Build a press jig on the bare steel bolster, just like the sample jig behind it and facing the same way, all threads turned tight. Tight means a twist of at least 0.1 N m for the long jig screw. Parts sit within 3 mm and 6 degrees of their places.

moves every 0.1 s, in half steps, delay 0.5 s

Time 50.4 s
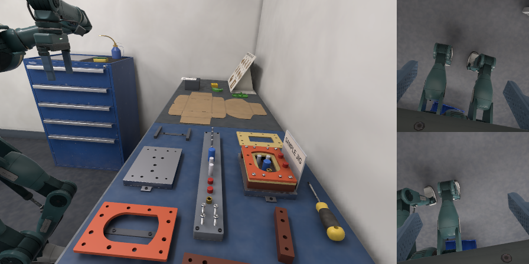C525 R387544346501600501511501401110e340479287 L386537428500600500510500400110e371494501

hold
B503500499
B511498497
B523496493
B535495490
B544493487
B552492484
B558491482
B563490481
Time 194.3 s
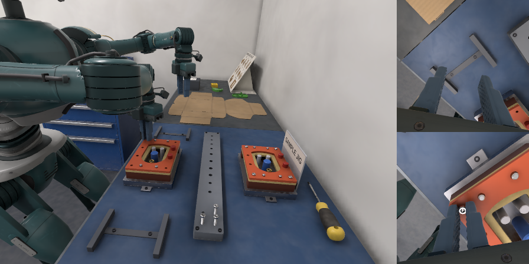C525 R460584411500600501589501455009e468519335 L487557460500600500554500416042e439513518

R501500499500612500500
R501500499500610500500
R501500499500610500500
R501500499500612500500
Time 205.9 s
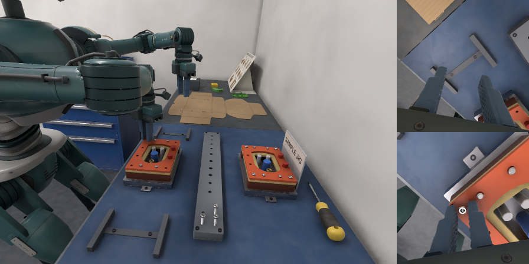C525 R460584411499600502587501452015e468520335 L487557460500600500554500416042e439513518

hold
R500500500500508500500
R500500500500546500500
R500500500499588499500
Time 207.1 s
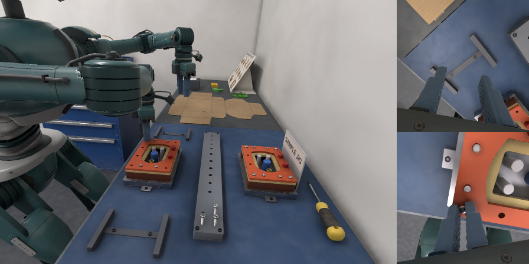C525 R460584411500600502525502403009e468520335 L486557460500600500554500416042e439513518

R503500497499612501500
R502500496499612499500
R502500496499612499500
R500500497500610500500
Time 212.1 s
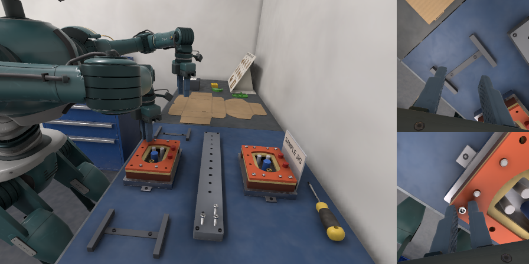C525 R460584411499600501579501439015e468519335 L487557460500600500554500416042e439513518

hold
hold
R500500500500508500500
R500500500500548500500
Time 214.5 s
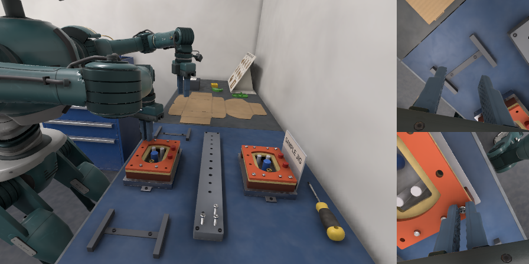C525 R460584411500600502411499546009e468521335 L487557460500600500554500416042e439512518

R501500499500604500500e500498500
R500500497500566500500
hold
hold
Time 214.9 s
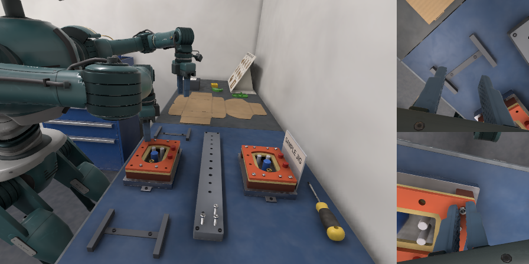C525 R460584411499600501474499597009e468522335 L486557460500600500554500416042e439512518

hold
R500500497497500500510
R500500497497500500506
R500500500500500500500
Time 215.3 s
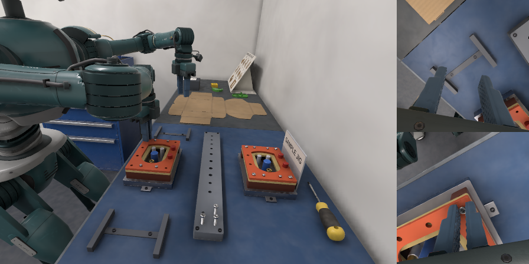C525 R460584411500600502533499594009e468522335 L487557460500600500554500416042e439513518

hold
hold
hold
R503482494500498500500
R509466486500494500500
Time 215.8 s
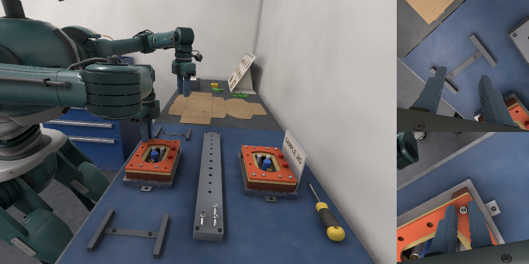C525 R460584411500600501534500594019e468522335 L487557460500600500554500416042e439513518

R528466463500482500500
R546478441500472500505
R558488424500468500500
R561494419500466500500
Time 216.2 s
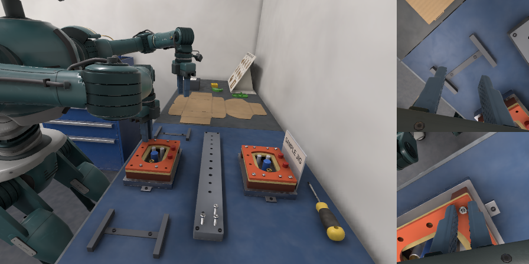C525 R460584411500600501533499594015e468522335 L487557460500600500554500416042e439513518

R562496420500466500500
R562498420500466500500
R562500420499466501500
R561502421499466501500
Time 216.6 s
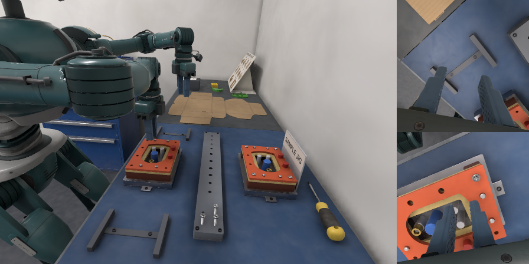C525 R468578401500600501519499598020e467518327 L487557460500600500554500416042e439513518

R562502420500466500500
R564504419500466497500
R562504420499466499500
R562506420500464500500
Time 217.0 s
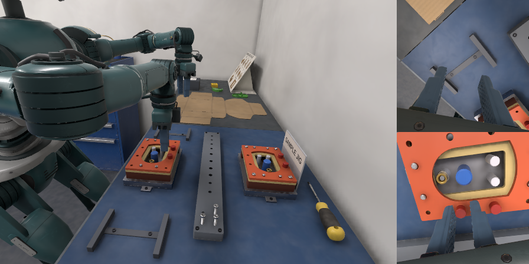C525 R481577383500600501493499600020e463518311 L487557460500600500554500416042e439513518

R564508419500464500500
R562510420499466499500
R555512430499468499500
R547516439500472500500
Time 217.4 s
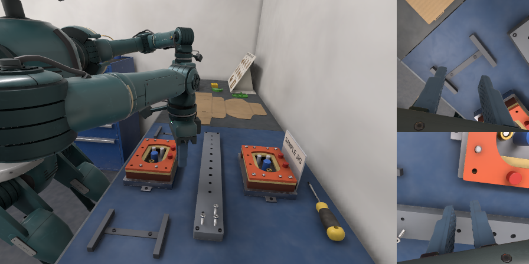C525 R495578366500600501469499595020e458519301 L487557460500600500554500416042e439513518

R536518456501480499500
R524518473500486497500
R512510486499492499500
hold
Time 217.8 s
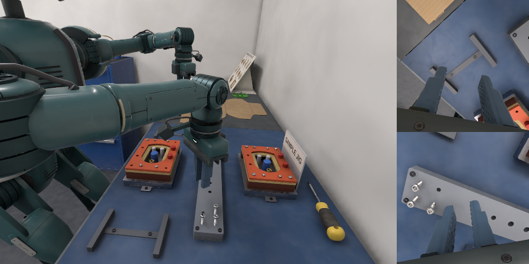C525 R509580348500600500445500584020e455520296 L487557460500600500554500416042e439513518

hold
hold
hold
R499512501
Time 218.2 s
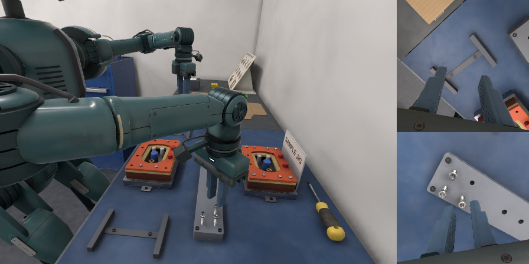C525 R515584339500600500434500575020e454522295 L487557460500600500554500416042e439513518

R499522501
R499518501
R500508500
R500504500
R500506500
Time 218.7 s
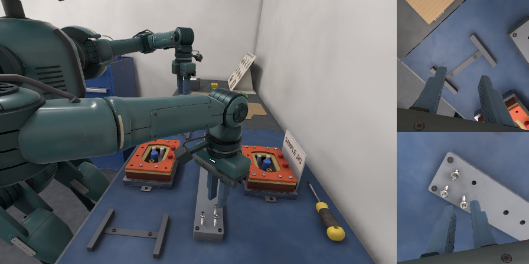C525 R516584339500600500434500575020e454522295 L487557460500600500554500416042e439513518

hold
hold
R500500500500500500480
hold
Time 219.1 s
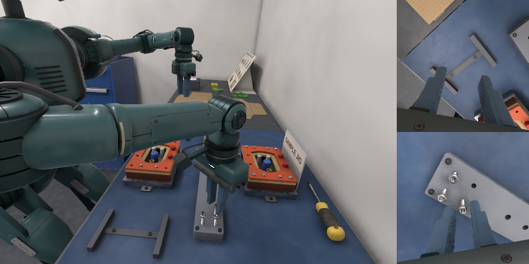C525 R515587339500600500434500575020e454524295 L487557460500600500554500416042e439513518

hold
hold
hold
hold
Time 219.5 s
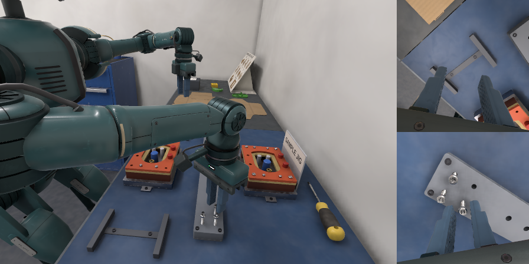C525 R515588340500600500434500575020e454524295 L487557460500600500554500416042e439513518

R500478500
R499454501
R497448503500490500500
R493454507501476501500
R488462511501468501500
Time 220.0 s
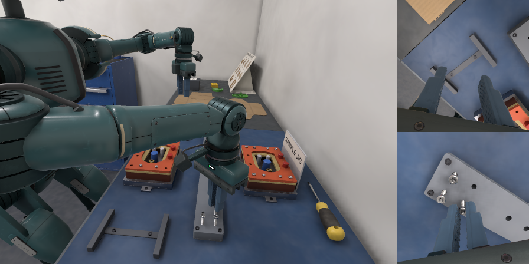C525 R515588339500600500434500575010e454524295 L487557460500600500554500416042e439513518

R482474516500466500500
R478480520500464500500e499484499
R477484522500464500500
R477486522500464500500
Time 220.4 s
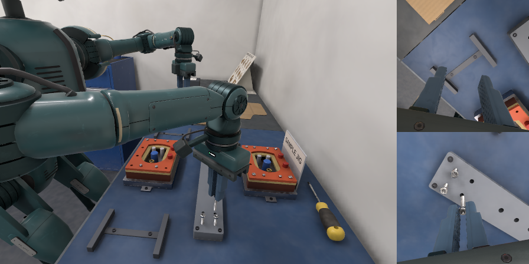C525 R515579340500600500430500571010e454521295 L486557460500600500554500416042e439513518

R476488525500464500500
R474490525500464500500
R474492525501464501500
R475494523501464501500
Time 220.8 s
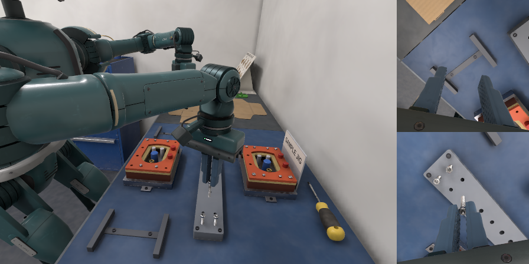C525 R511573344500600501414500550010e454518294 L486557460500600500554500416042e439513518

R475494526500464500500
R475494526500464500500
R474496525500464500500
R474498525500464500500
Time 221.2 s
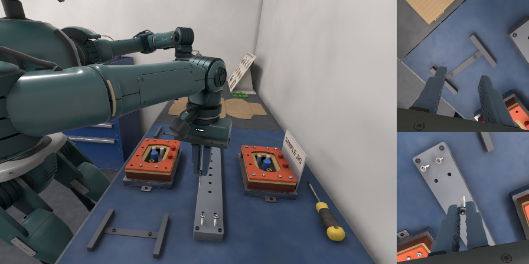C525 R505571349501600501403500525010e453516294 L487557460500600500554500416042e439513518

R474498525500464500500
R474498525500462503500
R474498525500462503500
R475500526500464500500
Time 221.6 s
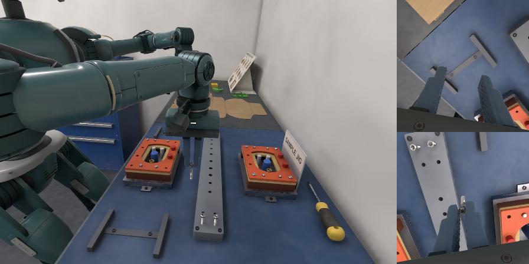C525 R500570355500600501400500497010e454516294 L487557460500600500554500416042e439513518

R474500525500464500500
R474502525500464500500
R474504525500464500500e505496509
R475506526500464500500e505494509
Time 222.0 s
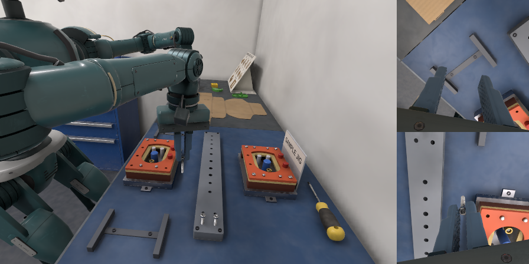C525 R494569360500600501405500470010e454516295 L487557460500600500554500416042e439513518

R476506525500464500500
R478512520501464501500
R482516516501468501500
R488512511500480500500
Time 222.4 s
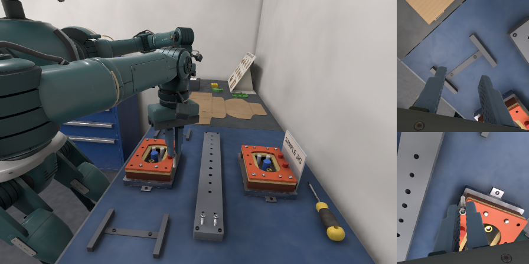C525 R488569365500600501416500445010e455516297 L487557460500600500554500416042e439513518

hold
hold
hold
R501506499
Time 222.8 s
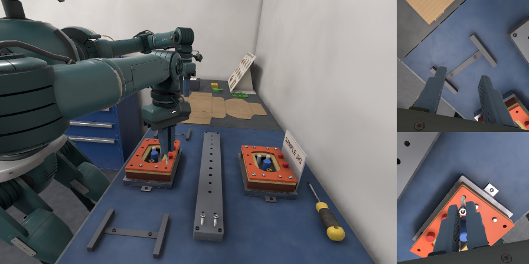C525 R483571370500600501434501424010e457516299 L487557460500600500554500416042e439513518

R501512499
R500512497
R501510499
R500518500
R499526501
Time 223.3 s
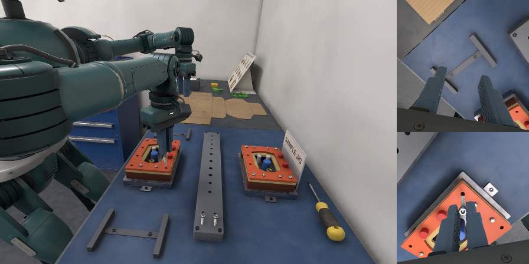C525 R482572371500600501439500421010e457517300 L487557460500600500554500416042e439513518

R499530501501500499500
R500528500
R500528500
R500528500
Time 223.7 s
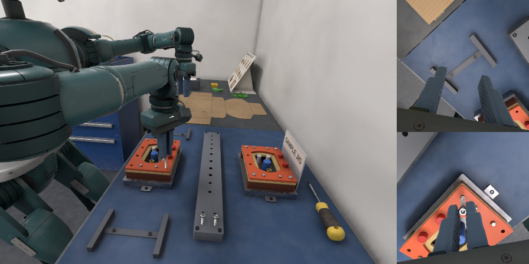C525 R483575371500600501439501421010e457518299 L487557460500600500554500416042e439513518

R500516500
hold
R500504500
hold
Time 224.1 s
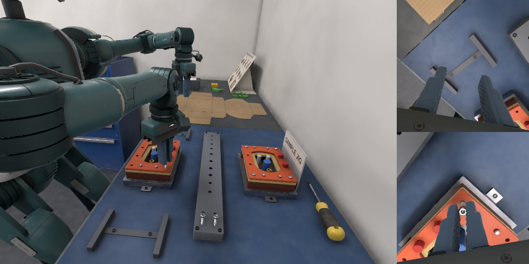C525 R482581371500600501439501421010e457521299 L487557460500600500554500416042e439513518

R500504500500508500500
R500504500500546500500
R500504500500586500500
R500504500500604500500
R500504500500610500500
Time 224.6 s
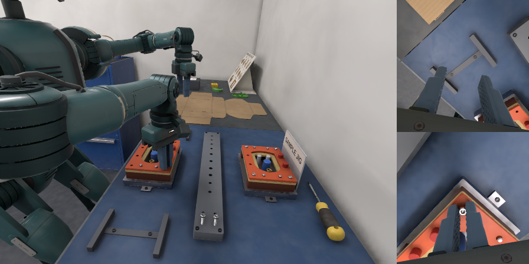C525 R482584371500600501439501421010e457523299 L486557460500600500554500416042e439513518

R500504500500610500500e500502500
R500504500500610500500
R501504501500610500500
R503504500500610500500
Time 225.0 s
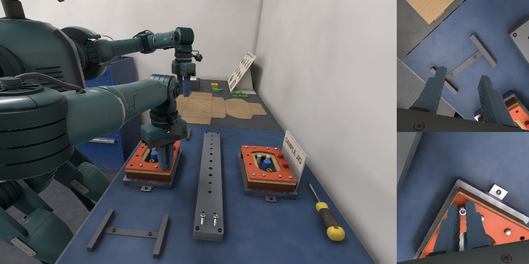C525 R482584371500600501417501445010e457523299 L486557460500600500554500416042e439513518

R503504500500612500500
R503504500500610500500
R503504500500610500500e500502500
R503504500500610500500
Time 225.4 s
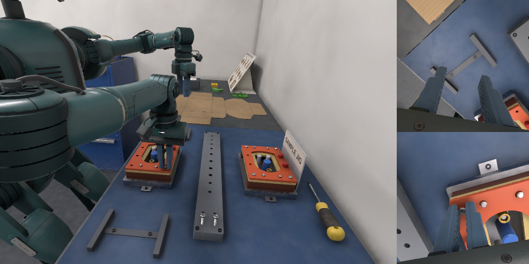C525 R482584371501600501403500522010e457524299 L486557460500600500554500416042e439513518

R503504500500610500500
R503504500500612500500
R501504499500612500500
R501504499500602500500
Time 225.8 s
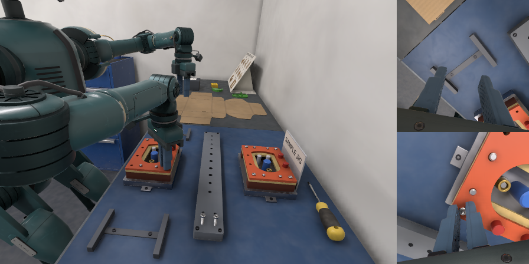C525 R482584371500600501450500586010e457525300 L486557460500600500554500416042e439513518

R501504499500564500500
R501504499500526500500
hold
hold
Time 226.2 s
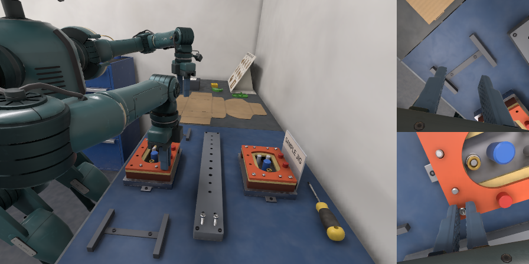C525 R482584371500600501529499596010e457526300 L486557460500600500554500416042e439513518

R501504499500500500510
R501504499500500500505
hold
hold
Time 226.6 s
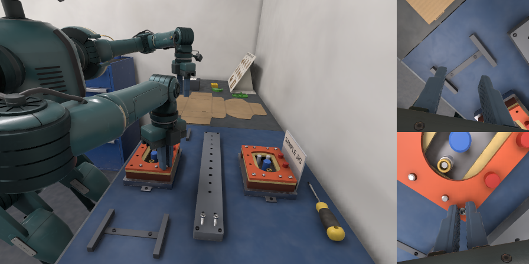C525 R482584371500600501570499571010e457527299 L486557460500600500554500416042e439513518

R500498500500492500500
R500500500500454500500e501492501
R500500500500412500500
R500500500500394500500
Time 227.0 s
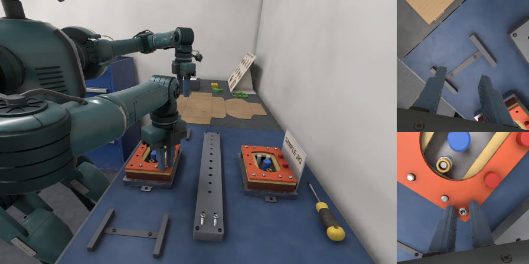C525 R482585371500600501571500571015e457527299 L487557460500600500554500416042e439513518

R500498500500390500500
R500498500500388500500
R500500500500388500500e501492501
R500500500501388499500
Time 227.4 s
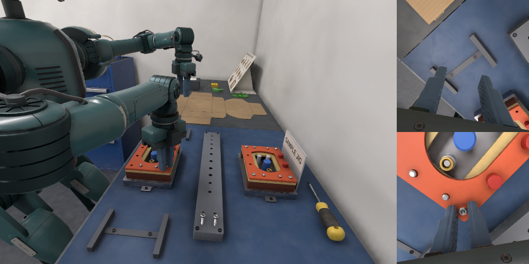C525 R482584371500600501560500580015e457527299 L487557460500600500554500416042e439513518

R500500500501388499500
R500500500500390500500
R500500500500390500500
R500500500500390500500e501488501
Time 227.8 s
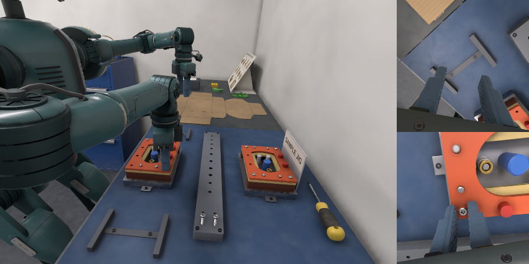C525 R482584371500600500483500598015e457526300 L487557460500600500554500416042e439513518

R500500500500390500500
R500498500500388500500
R500500500500390500500
R500500500500388500500
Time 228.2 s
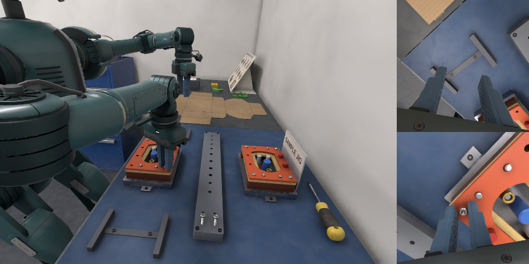C525 R482584371500600501415500553015e457525299 L486557460500600500554500416042e439513518

R500500500500388500500
R500500500500390500500
R500500500500390500500
R500500500500388500500e500494500
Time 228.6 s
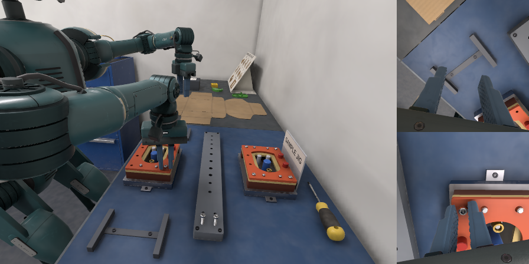C525 R482584371500600501404501473015e457523299 L487557460500600500554500416042e439513518

R500500500500388500500
R500500500500388500500
R500500500500396500500
R500500500500434500500
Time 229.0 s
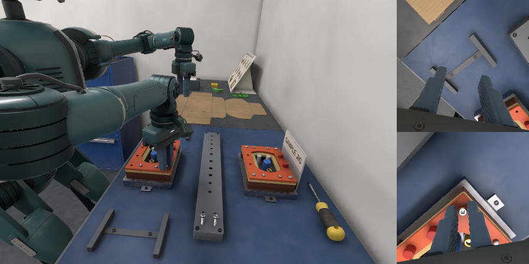C525 R482584371501600501455501411015e457523299 L487557460500600500554500416042e439513518

hold
hold
R500500500500500500485
hold
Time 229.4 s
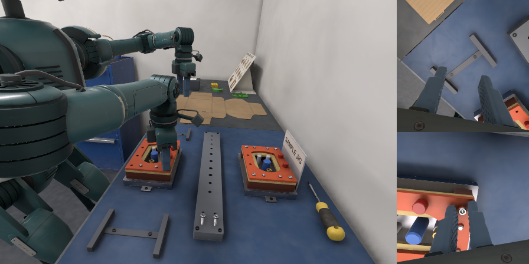C525 R482584371500600501536501407015e457522299 L487557460500600500554500416042e439513518

hold
hold
R501500499500508500500
R501500499500546500500
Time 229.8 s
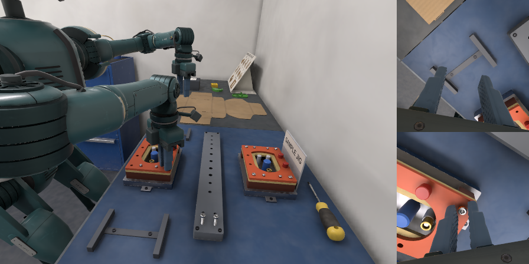C525 R482584371500600501562501421015e457522299 L487557460500600500554500416042e439513518

R501500499499588501500e501494501
R501500499499608501500
R501500499499614499500
R501500499499614499500
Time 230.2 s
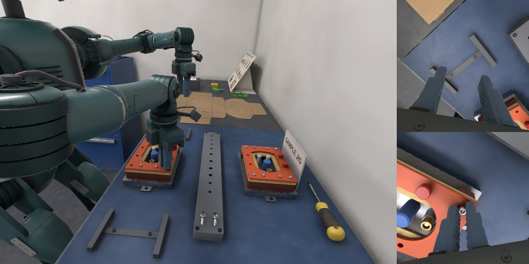C525 R482584371500600501562501421010e457522299 L487557460500600500554500416042e439513518

R501500499500612500500
R501500499500610500500
R501500499499610499500
R501500499499612499500
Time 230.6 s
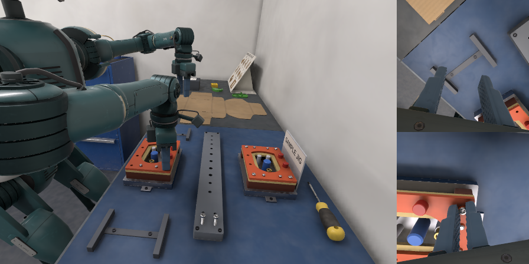C525 R482584371499600501513501401010e457522299 L486557460500600500554500416042e439513518

R501500499500614500500
R501500499500614500500e500500500
R501500499500612500500
R501500499500610500500
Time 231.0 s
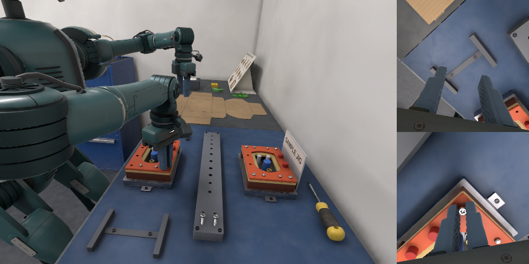C525 R482584371500600501435501424010e457523299 L487557460500600500554500416042e439513518

R501500499499612501500
R501500499499610501500
R501500499499610499500e501496501
R501500499499612499500
